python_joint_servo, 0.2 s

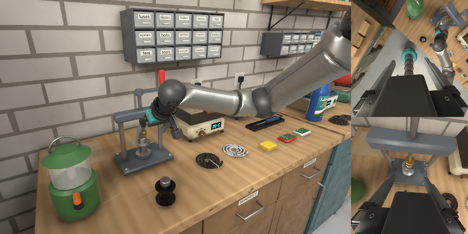R joints 28 35 -31 100 6 -93 70, 493 -314 147, 45 -45 -77, -70 -71 1, 80. L joints 139 0 -116 59 -37 98 -128, 398 -43 524, 0 0 -100, 0 -100 0, 80. Torso joints 421. Camera 265 253 461, 23 -89 -39, -97 -24 0
right.servo_j([0.481, 0.616, -0.546, 1.740, 0.102, -1.627, 1.230])
right.gripper.move(0.080)
left.servo_j([2.423, -0.007, -2.024, 1.030, -0.638, 1.707, -2.242])
left.gripper.move(0.080)
torso.move(0.421)

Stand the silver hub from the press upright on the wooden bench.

right.servo_j([0.503, 0.588, -0.555, 1.580, 0.086, -1.501, 1.215])
left.servo_j([2.423, -0.006, -2.024, 1.031, -0.637, 1.707, -2.242])
